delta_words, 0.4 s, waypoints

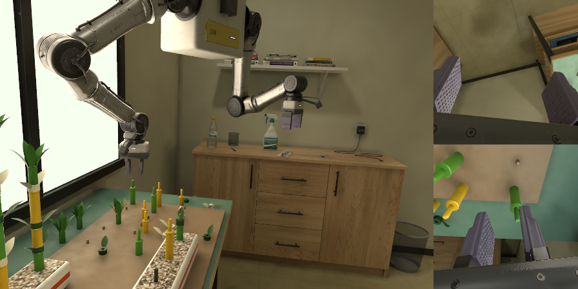R -279 296 1021, 0 100 0, -99 0 -10, 32. L 322 133 1241, 0 100 0, -60 0 -80, 94. Base. Camera 441, 1 18 98, 100 -4 0

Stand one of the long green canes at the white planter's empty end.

R left 15 down 23 away 34 tipaway 0 L right 0 B500500499
